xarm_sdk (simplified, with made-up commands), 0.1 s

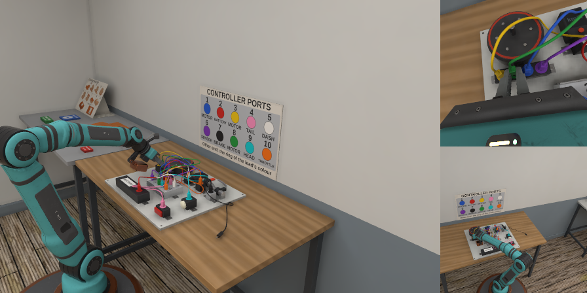R 542 60 70, 67 -11 -74, -16 -99 0, 12. Base. Camera -463 -1189 725, 72 61 -33, 66 -75 3
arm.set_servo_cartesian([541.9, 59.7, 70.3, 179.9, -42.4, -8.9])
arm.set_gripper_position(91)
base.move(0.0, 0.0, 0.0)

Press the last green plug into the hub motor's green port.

arm.set_servo_cartesian([541.6, 59.0, 60.9, 179.8, -41.8, -8.8])
arm.set_gripper_position(0)
base.move(-0.1, -0.1, 0.0)
